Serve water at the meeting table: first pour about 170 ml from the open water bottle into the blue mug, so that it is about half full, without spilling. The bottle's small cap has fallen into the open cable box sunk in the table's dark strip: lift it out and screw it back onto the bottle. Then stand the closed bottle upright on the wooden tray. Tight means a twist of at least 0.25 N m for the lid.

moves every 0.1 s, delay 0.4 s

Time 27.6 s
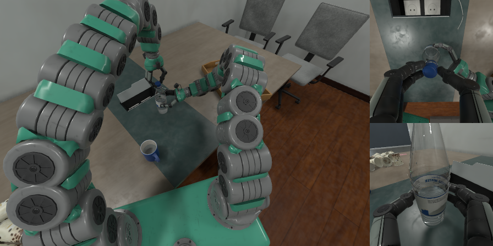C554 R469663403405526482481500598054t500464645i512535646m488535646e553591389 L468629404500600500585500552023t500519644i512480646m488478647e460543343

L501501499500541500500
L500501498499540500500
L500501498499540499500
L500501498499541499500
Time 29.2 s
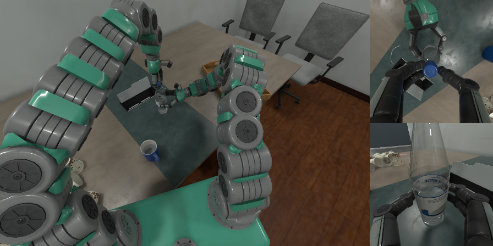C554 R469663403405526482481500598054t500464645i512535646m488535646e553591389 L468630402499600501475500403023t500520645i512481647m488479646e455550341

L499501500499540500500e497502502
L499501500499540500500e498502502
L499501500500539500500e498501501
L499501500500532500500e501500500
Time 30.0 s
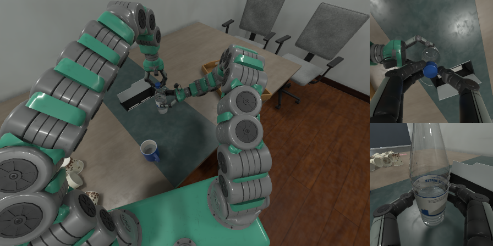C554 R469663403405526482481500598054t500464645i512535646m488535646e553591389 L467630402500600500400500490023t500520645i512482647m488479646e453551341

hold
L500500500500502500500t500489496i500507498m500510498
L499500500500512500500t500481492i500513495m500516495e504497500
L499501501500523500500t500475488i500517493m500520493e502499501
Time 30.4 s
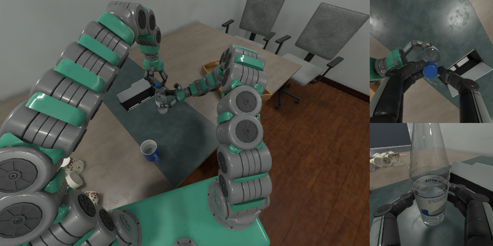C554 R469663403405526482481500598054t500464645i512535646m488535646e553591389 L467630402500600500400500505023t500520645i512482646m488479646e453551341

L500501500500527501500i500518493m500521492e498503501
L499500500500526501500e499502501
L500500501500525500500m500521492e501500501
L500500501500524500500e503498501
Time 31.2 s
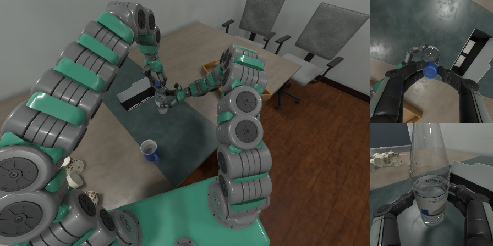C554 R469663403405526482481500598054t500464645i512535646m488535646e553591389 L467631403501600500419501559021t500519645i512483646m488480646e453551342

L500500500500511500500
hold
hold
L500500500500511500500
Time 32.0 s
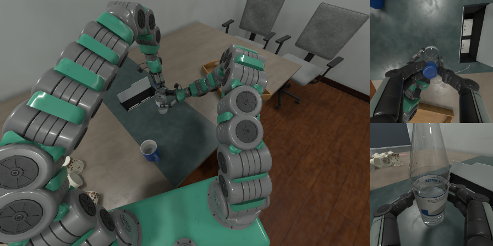C554 R469663403405526482482500598054t500464645i512535646m488535646e553590388 L467631403500600499445501583021t500519645i512483646m488479646e451552343

hold
L500500500500503500500
L500500500500510500500
L500500500500516500500e496504502
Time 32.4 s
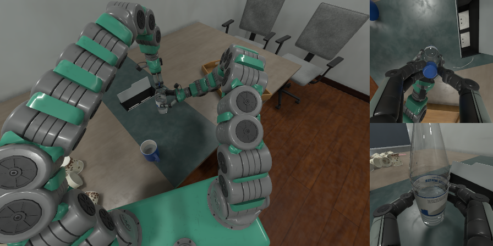C554 R469663403405526483482500598053t500464645i512535646m488535646e553590388 L467631403500600500459500591021t500519645i512482646m488480646e451552343

L500500500500512500500e499501501
L500500500500505500500e500500501
hold
hold
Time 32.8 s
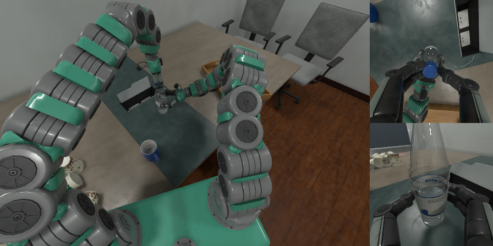C554 R469663403405526483482500598054t500464645i512535646m488535646e553590388 L467631403500600500470500595021t500519645i512482646m488480646e450553343

Lt500487495i500510497m500510497
Lt500501500i500501500m500501500
Li500499500m500499500
Lt500501500i500498500m500498500
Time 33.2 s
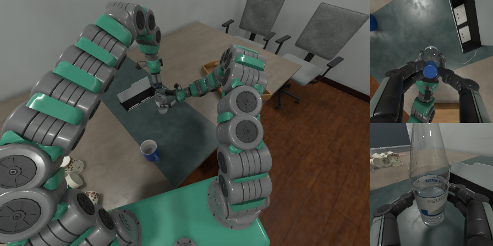C554 R469663403405526483482500598053t500464645i512535646m488535646e553590388 L467631403500600499473501596021t500519645i512482646m488480646e450553343

Lt500501500i500498500m500498500
Lt500502500i500497500m500497500
Lt500505500i500494500m500495500
Lt500505500
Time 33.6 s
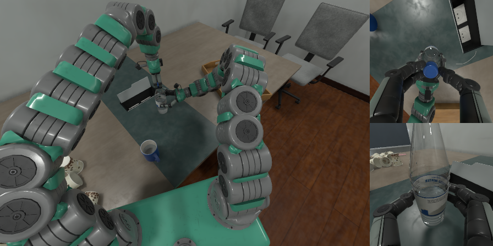C554 R469663403405526482482500598053t500464645i512535646m488535646e553591389 L467631403500600499474501596025t500522645i512480647m488478646e450553343

Lt500503500m500498500
hold
hold
hold
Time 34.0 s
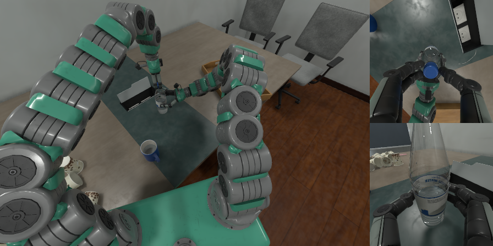C554 R469663403405526482481500598053t500464645i512535646m488535646e553591389 L467631403500600499474501597034t500526645i512476647m488474647e450553343

L500491501t500506500i500494500m500495500
L499482500500499500500t500503500i500497500m500498500
Rt500527492i500479496m500479496 L493480498503497499500t500508500i500492500m500492500
L486483497505494499500t500511500i500489500m500489500e499484481
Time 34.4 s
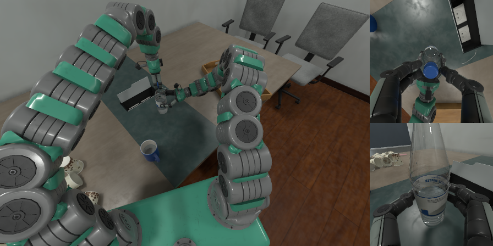C554 R469663403405526482481500598053t500464645i512535646m488535646e553591389 L467631403500600499474501597036t500527645i512474647m488474647e450553343

R501498501 L483487497506493499500t500516500i500484500m500484500
R504494502500501500500 L484494497506493499500t500518500i500482500m500482500
R506491503500502500500 L484497496506492499500t500515500i500485500m500485500
R507488503500502500500 L483497497506492499500t500509500
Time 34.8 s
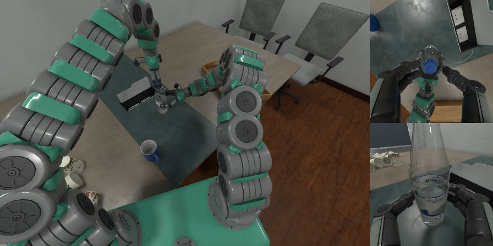C554 R469663403405526482481500598053t500464645i512535646m488535646e553591389 L465624403501600503471498596047t500533646i512469647m488469647e449548339

R512482506500503500500 L480497496507491499500
R517474509500504501500 L477497495509490499500
R522471512500505501500 L474495494510488499500
R526471514500506500500 L472495495511487499500
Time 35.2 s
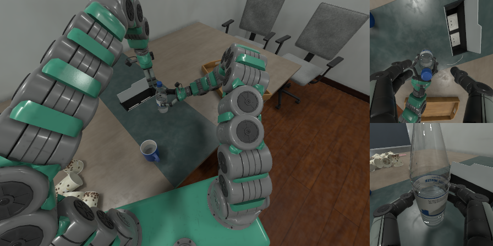C554 R471661404405526483483500598054t500465645i512535646m488535646e555588387 L458621402503599512460490591085t500552646i512450647m488450647e455542330

R531474516500508500500 L472494495511487500500e511490481
R535480518500509500500 L472496493511487500500e506488483
R540487520500510500500 L473498493511487499500
R544492522500512500500 L473498493510487499500
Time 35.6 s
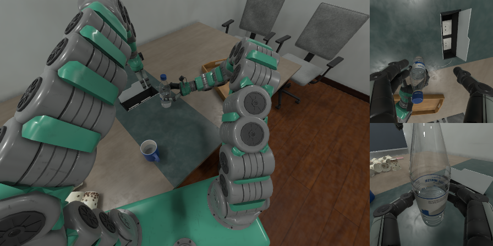C554 R479650408404526490490500599054t500465645i512535646m488535646e565579383 L447619400503596526445480581089t500554646i512447647m488448647e462539321

R545496523500513501500 L475497495509487500500
R545499523500513500500e531501489 L478497495509489500500
R545500523500513500500e528500489 L483498496507491500500
R546500523500514500500 L488500497504493500500
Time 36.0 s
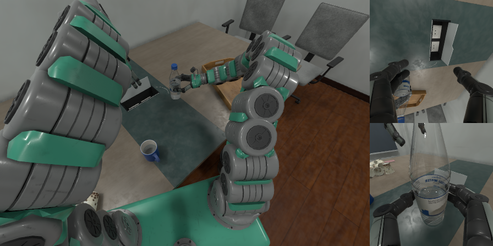C554 R498642419404526507507500600054t500465645i512535646m488535646e579574376 L432617398499590544428469562089t500554646i512447647m488447647e462534314

R546500524500514500500 L495500499502497500500
R546499524500513500500 L498501500501499501500
R544499523500513500500
R545500523500514500500
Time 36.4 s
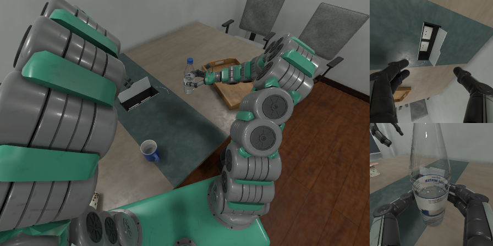C554 R516642428406526524524500597054t500465645i512535646m488535646e593575371 L424616396494585553420464548089t500554646i512447647m488447647e460532310

R544500522500514500500
R544500522500513500500
R544501523500513500500
R544501524500514499500
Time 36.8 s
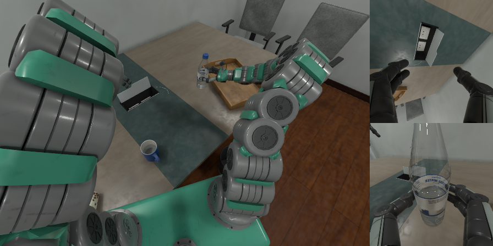C554 R537642439413526542544500590054t500465645i512535646m488535646e603577366 L423616396493584554420463547089t500554646i512447647m488447647e460532310

R545500524500515500500
R544500523500514500500
R543501523500514500500
R544501524500514500500e506504502
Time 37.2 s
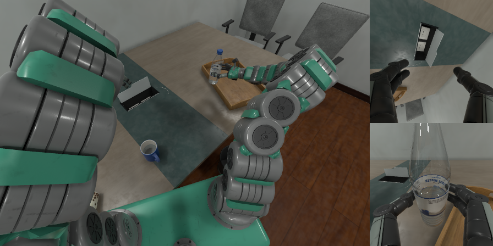C554 R560642451425526560563500578054t500465645i512535646m488535646e610580363 L423616396493584554420463546089t500554646i512447647m488447647e461533310

R540506522500513500500
R534514518500511500500
R522523512500508500500 L500500500
R509530506
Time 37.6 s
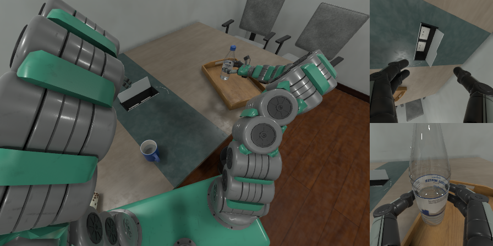C554 R580642461438526574577500564054t500465645i512535646m488535647e613583362 L423616396493584554420463547089t500554646i512447647m488447647e461533310

R501526503500502500500
R499520500
R498512500
R499505500
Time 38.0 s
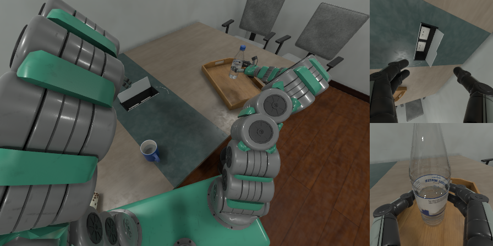C554 R591650467447526580583501555054t500465645i512535646m488535647e614591365 L423616396493584554420463546089t500554646i512447647m488447647e461533310

hold
R500499500
hold
hold
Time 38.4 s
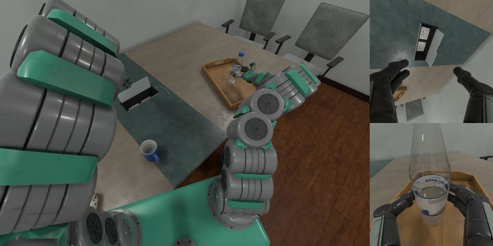C554 R591657467447526581584501554054t500465645i512535646m488535647e613596366 L423616396493584554420463546089t500554646i512447647m488447647e461533310

R500504500
R500509500500500499500
R500510500
R500508500t500520495i500483497m500483497
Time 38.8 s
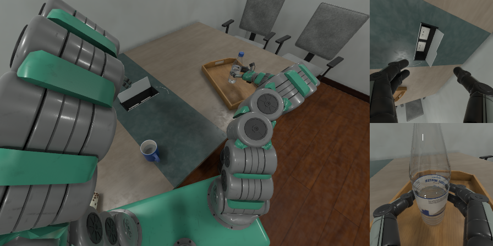C554 R591657467448526581584501554054t500465645i512535646m488535647e613596366 L423616396493584554420463546089t500554646i512447647m488447647e461533310

Rt500507499i500494499m500494499
Rt500499500i500501500m500501500
Rt500499500i500501500m500501500
Rt500499500i500501500m500502500
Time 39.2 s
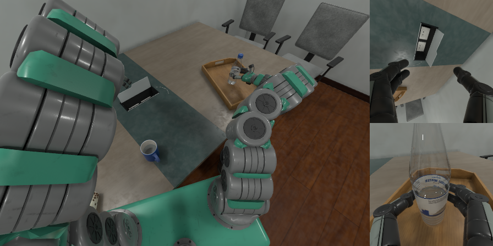C554 R591661467448526581584500554054t500465645i512535646m488535647e612599367 L423616396493584554420463547089t500554646i512447647m488447647e461533310

Rt500499500i500502500m500502500
Rt500495500i500505500m500505500
Rt500491500i500508500m500508500
Ri500506500m500506500
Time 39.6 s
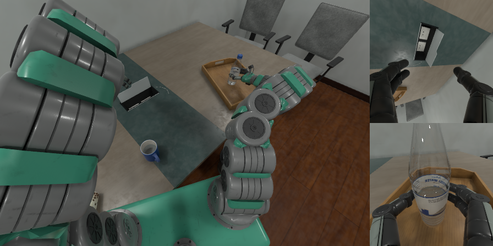C554 R591661467448526581584500554059t500462645i512538647m488538647e612599367 L423616396493584554420463547089t500554646i512447647m488447647e461533310

R500500500t500496501
Ri500501500
hold
hold
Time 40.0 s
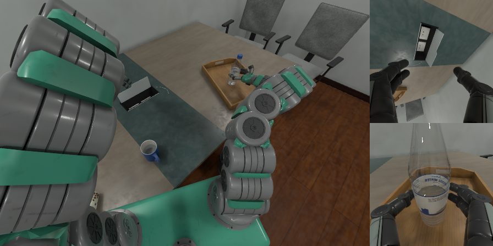C554 R591661467448527581584500554070t500456645i512543647m488543647e612599367 L423616396493584554420463547089t500554646i512447647m488447647e461533310

R505497492t500494500i500506500m500506500
R510493483t500489500i500512500m500512500
R515488477t500488500i500512500m500512500
R517485473
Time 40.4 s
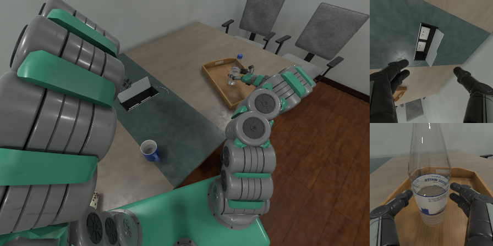C554 R591661467448526581584500554074t500453646i512545647m488545647e612599367 L423616396493584554420463546089t500554646i512447647m488447647e461533310

R519481471
R520476470 L501500500
R520474469
R520474470
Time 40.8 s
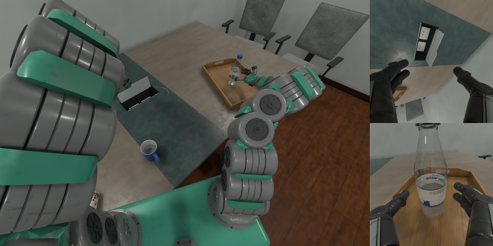C554 R597657457449527582584500553097t500442646i512556647m488556647e619594357 L423616396493584554420463547089t500554646i512447647m488447647e461532310

R517478476
R511485483e512485484
R506492491
R502497497
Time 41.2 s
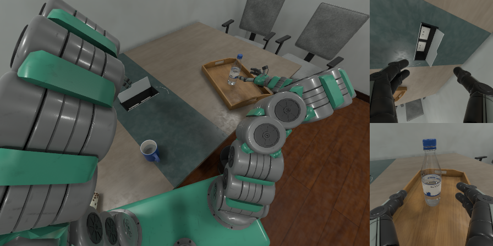C554 R605646444449526582585499553099t500441646i512557647m488557647e628584342 L423616396493584554420463547089t500554646i512447647m488447647e461533310

hold
hold
hold
hold
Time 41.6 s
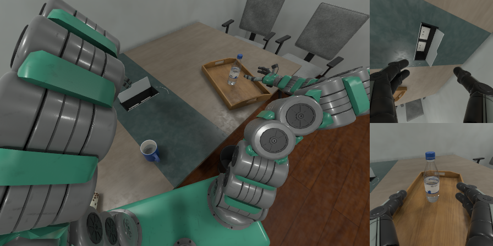C554 R608642440448527581584500554099t500441646i512557647m488558647e631580338 L423616396493584554420463546089t500554646i512447647m488447647e461533310

hold
hold
hold
hold
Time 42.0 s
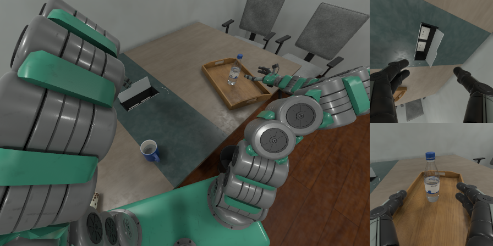C554 R608642440448527581584500554099t500441646i512557647m488558647e631580338 L423616396493584554420463546089t500554646i512447647m488447647e461533310

hold
hold
hold
hold
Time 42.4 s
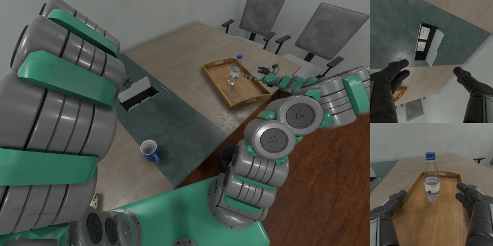C554 R608642440448526581584500554099t500441646i512557647m488558647e631580338 L423616396493584554420463546089t500554646i512447647m488447647e461533310

hold
hold
hold
hold
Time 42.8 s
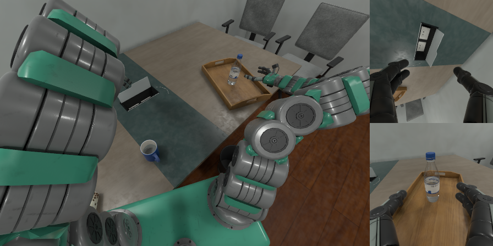C554 R608642440448526581584500554099t500441646i512557647m488558647e631580338 L423616396493584554420463546089t500554646i512447647m488447647e461533310

hold
hold
hold
hold
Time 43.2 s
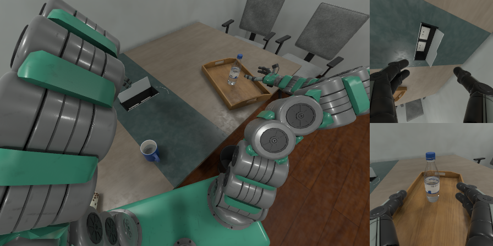C554 R608642440448526581584500554099t500441646i512557647m488558647e631580338 L423616396493584554420463546089t500554646i512447647m488447647e461533310

done
